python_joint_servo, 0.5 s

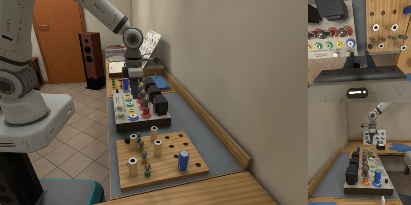R joints -5 16 115 0 50 -10, 506 41 215, -1 0 -100, 26 -96 0, 33. Torso joints 507. Base. Camera 589 -606 532, 0 88 -48, 100 2 3
arm.servo_j([-0.091, 0.274, 2.009, 0.001, 0.864, -0.177])
arm.gripper.move(0.033)
torso.move(0.507)
base.move(0.000, 0.000, 0.000)

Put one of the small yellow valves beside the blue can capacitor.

arm.servo_j([0.165, 0.395, 1.908, -0.002, 0.845, -0.429])
